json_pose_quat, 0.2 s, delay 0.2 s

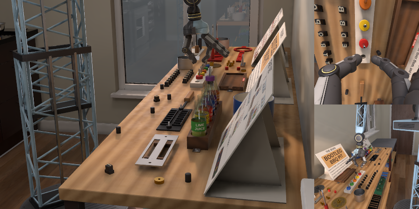R 291 544 119, 7 7 -99, 72 68 10, 21, tips 0 -23 176, 30 125 157, 0 21 178, -30 125 157. Base. Camera 1930 -724 546, -81 51 -30, 54 84 -3
{"arm": {"position": [0.291, 0.544, 0.119], "rotation": [0.020, 0.395, 0.917, 0.047], "gripper": 0.021, "thumb": [0.000, -0.023, 0.176], "index": [0.030, 0.125, 0.157], "middle": [0.000, 0.021, 0.178], "ring": [-0.030, 0.125, 0.157]}, "base": [0.000, 0.000, 0.000]}

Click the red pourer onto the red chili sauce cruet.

{"arm": {"position": [0.276, 0.553, 0.106], "rotation": [0.019, 0.395, 0.917, 0.049], "middle": [0.000, 0.021, 0.177], "ring": [-0.030, 0.124, 0.157]}}
